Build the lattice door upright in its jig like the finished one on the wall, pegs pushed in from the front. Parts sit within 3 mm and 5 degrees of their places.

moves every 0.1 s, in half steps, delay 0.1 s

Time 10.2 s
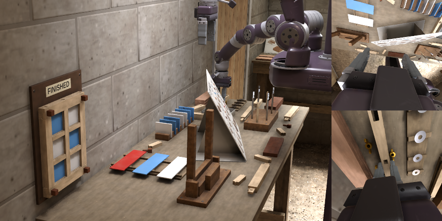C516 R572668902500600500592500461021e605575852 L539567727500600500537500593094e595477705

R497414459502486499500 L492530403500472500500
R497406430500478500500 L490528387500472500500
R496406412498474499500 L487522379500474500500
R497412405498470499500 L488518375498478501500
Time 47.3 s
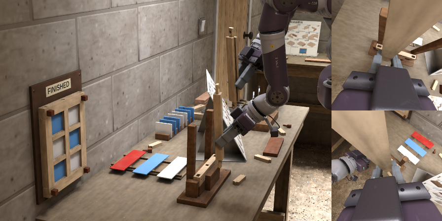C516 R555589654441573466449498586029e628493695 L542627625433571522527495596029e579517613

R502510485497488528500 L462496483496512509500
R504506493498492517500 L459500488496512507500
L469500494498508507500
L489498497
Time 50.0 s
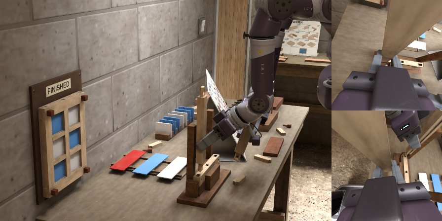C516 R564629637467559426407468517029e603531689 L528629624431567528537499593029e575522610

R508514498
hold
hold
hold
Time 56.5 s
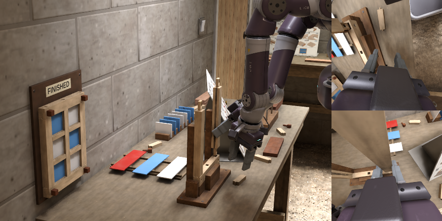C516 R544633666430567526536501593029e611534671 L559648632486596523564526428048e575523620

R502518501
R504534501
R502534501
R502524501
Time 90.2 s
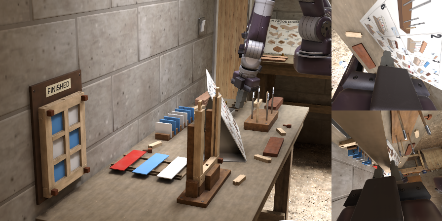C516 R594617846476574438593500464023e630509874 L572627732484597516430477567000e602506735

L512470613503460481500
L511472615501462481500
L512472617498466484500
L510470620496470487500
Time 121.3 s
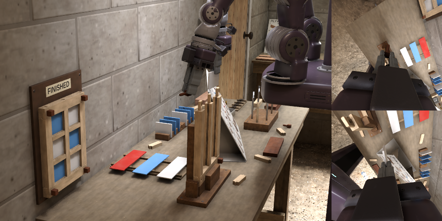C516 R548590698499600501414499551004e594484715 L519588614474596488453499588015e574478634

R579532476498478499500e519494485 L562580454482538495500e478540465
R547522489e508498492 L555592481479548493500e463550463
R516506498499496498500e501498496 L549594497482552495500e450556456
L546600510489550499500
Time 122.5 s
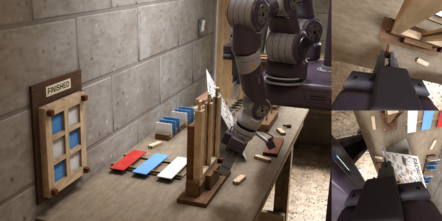C516 R563596692500600500407500537004e598482711 L544650614463592511530500595015e554530593

L472530520
L480514512500502500500
hold
hold
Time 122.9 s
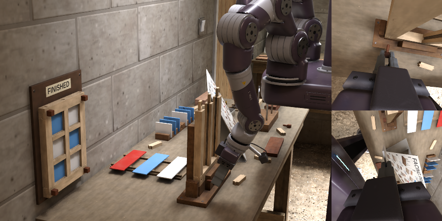C516 R563596692500600500407500537004e598482711 L540658618462591515537500593015e548539595

L502496501
hold
hold
hold
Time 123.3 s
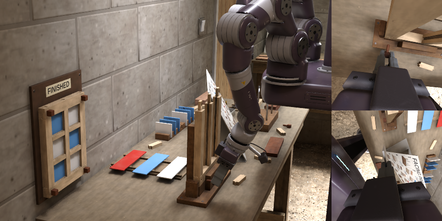C516 R563596692500600500407500537004e598482711 L540658618462591516537500593015e548539595

R501500504
R502500506 L501498504
hold
L501498504
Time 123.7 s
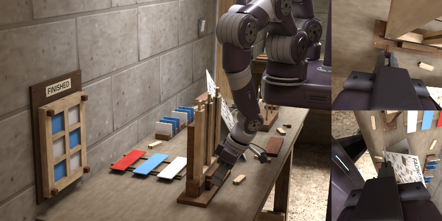C516 R563596693500600500407500537004e598482711 L540658618462591516537500593015e548539595

hold
hold
L493502504499500504500
L486506508
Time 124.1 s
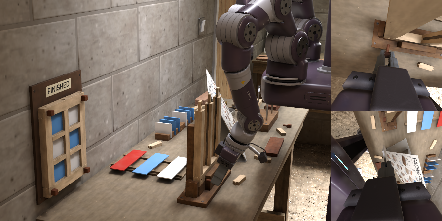C516 R563596693500600500407500537004e598482712 L540658619462591515537500593015e547539596

L486504508
L489500507
L489498505501500502500
L485498506
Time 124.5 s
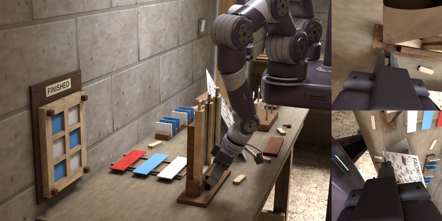C516 R563596693500600500407500537004e598482712 L537659620461591515537500593015e545540598

L485496506
L484498509
L488498508
hold
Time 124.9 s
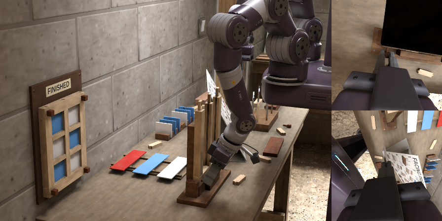C516 R563596692500600500407500537004e598482711 L534659621460591515537501593015e542540601

hold
hold
L501500502500500500513
hold
hold
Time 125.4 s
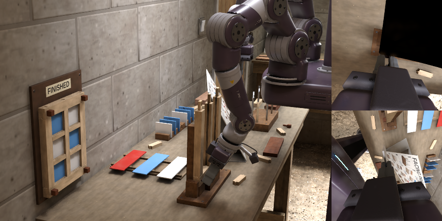C516 R563596693500600500407500537004e598482712 L533658621460591515537500593015e542540602

L501498502
L506498500
L527502493
L545506483
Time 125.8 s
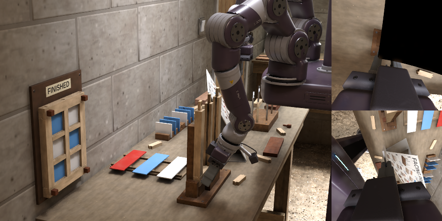C516 R563596693500600500407500537004e598482712 L533659621461591515537500593028e542540601

L536504488
hold
hold
hold
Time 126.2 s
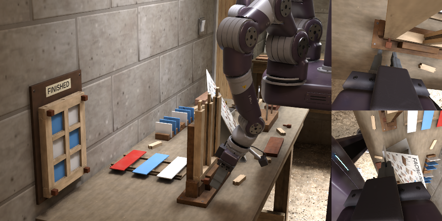C516 R563596692500600500407500537004e598482712 L540660619460590516537500593028e548542595

hold
L502498499500500500472
hold
hold
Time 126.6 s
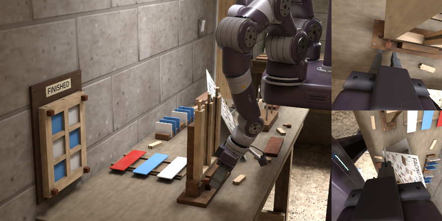C516 R563596693500600500407500537004e598482712 L540660619461591515537500593023e548542595

hold
L499500502
L493500504
L486498508
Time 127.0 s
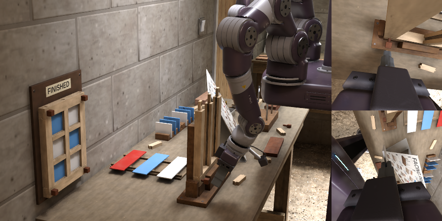C516 R563596693500600500407500537004e598482712 L540660619461591515537500593000e548542595

L484498509
L486498508
L485498506
L483498507
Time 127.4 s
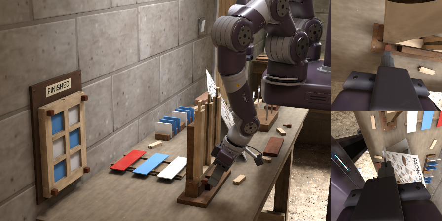C516 R563596693500600500407500537004e598482712 L537660620461591515537500593000e544541598

L479498508499500502500
L477498506
hold
L476500503
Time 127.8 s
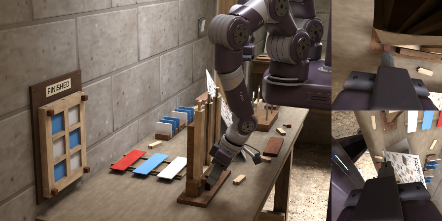C516 R564596692500600501407500537004e598482711 L536660621462591515537500593000e542541601

L476500503
hold
hold
L472500504
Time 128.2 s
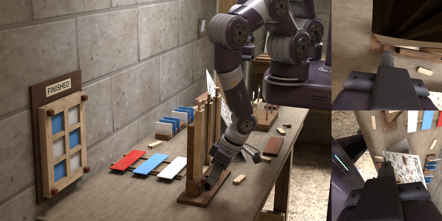C516 R564596692500600500407500537004e598482711 L536660621463592515537500593000e541541602

L470500504
L468498503
hold
hold
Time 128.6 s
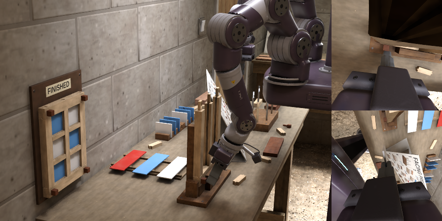C516 R564596692500600500407500537004e598482712 L536659622464592515537499593000e541540603

hold
L488500493
L506494486
L526468489502498506500
L535432490501496504500
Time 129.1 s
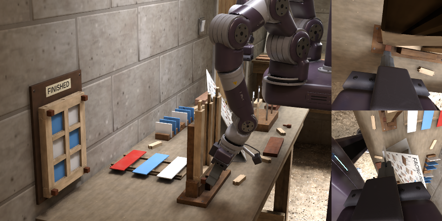C516 R563596693500600500407500537004e598483712 L536659620461591515537501593000e543540599

L523414494501498502500
L507418502500502500500
L497450505500504500500
hold
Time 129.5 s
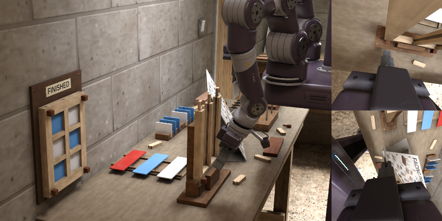C516 R563596693500600500407500537004e598482712 L540644619460591514536501593000e551525598

R498500501 L496498501
hold
hold
hold
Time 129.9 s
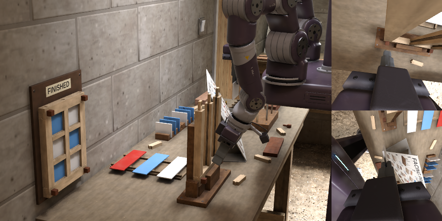C516 R563596693500600500407500537004e598482711 L540642619460591515537501593000e551522599

R503498503
R503498503 L502498501
hold
hold
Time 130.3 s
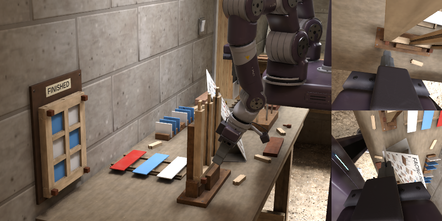C516 R563596693500600500407500537004e598482712 L540642619460591515537501593000e552522599

R502498501 L501496502
R502490501e500492500 L501490502e499492498
R502476501e500478500 L502476501e499478498
R502462501e500464500 L502462501e501464498
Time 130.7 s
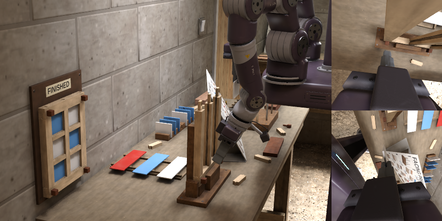C516 R564595693500600500407500537004e598482712 L540640619460591515537501593000e552521599

R502450501e505456503 L501450502e502450501
R501448502e505454503 L501448502e502448501
R501452502e502456501 L502450501e502452499
R501458502e500458500 L502456501e501458498
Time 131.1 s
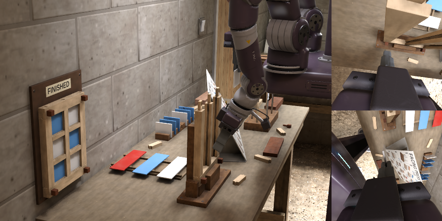C516 R563584693500600500407500537004e600473712 L540630619460591515537501593000e552512599

R502458501e500460500 L501458502e500460500
R502458501e500458500 L501458502e500460500
R502458501e498458499 L501458502e499460498
R503460503e496458499 L502458501e499460498
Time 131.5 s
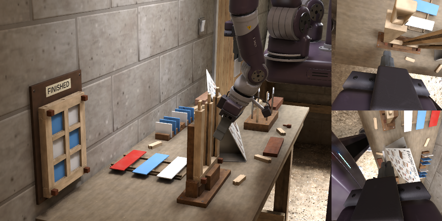C516 R564575693500600500407500537004e600464712 L540621619460591515537501593000e552502599

R501468504e493462496 L502466501e499468496
R501480502e490474494 L501480502e496482495
hold
hold
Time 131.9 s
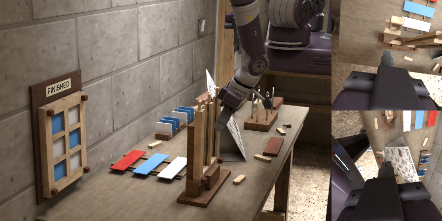C516 R564570693500600500407500537004e598456712 L540615619460591515537501593000e551496598

hold
L502496501
hold
R498504484500496500500 L510506514502506501500
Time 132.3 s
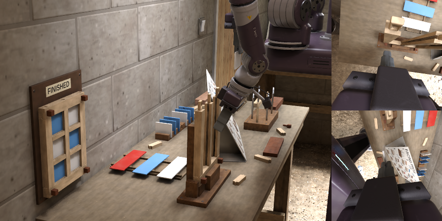C516 R563570693500600500407500537004e598456712 L540615619460591515537501593000e551496598

R491512451500492500500 L522524533509520502500
R485520417500492500500 L530540550514532506500
R479526394498494501500 L535548561520538513500
R474532383498498501500 L536552569523538523500
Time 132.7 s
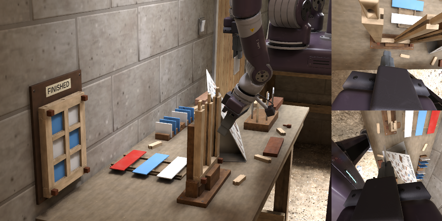C516 R561573680500600501406500533004e595459705 L545622627461588528552496585000e552504594

R470536384498502501500 L532552572524532533500
R462538400496506501500 L520548573520530534500
R454538430496508501500 L507540569514530527500
R449532466 L493532558507526519500
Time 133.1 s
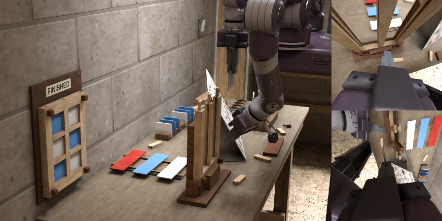C516 R553581657501600501406500535004e587470690 L550633641454572552573497569000e562528583

R452522499 L483526542
R464510512 L483518528
R484502511 L491508513
R499498502 L501500504500500500500
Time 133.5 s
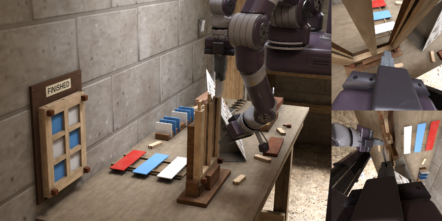C516 R544585656501600500407501536004e580478687 L546638649455568557578500562000e554538589

hold
hold
hold
L499498502
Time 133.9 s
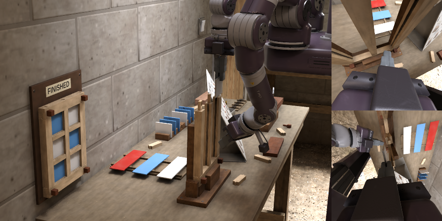C516 R544585656500600500407500536004e580478687 L547638649455568558578500562000e554539590

R499500502 L497498503
hold
hold
R502498501 L502500499
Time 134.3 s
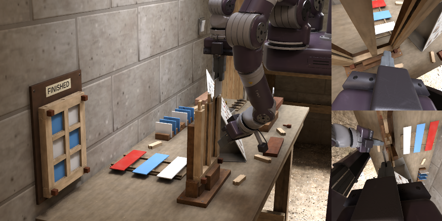C516 R544585656500600500407500536004e580478687 L546638649455568557578500562000e553538590

hold
R501498504
R498500507501502502500
R492504510
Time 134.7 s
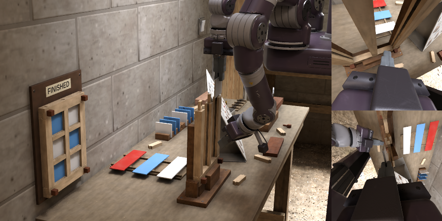C516 R544585656500600500407500537004e580478687 L546638649455568557578500562000e553539590

R486506510
R484506509
R489508507
R497514503
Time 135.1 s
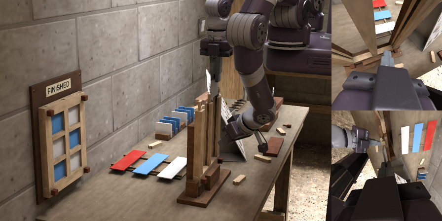C516 R541587658500600500407500537004e578479688 L546638649455568557578500562000e553539590

R502518501
R504516501498502501500
R502508501
hold
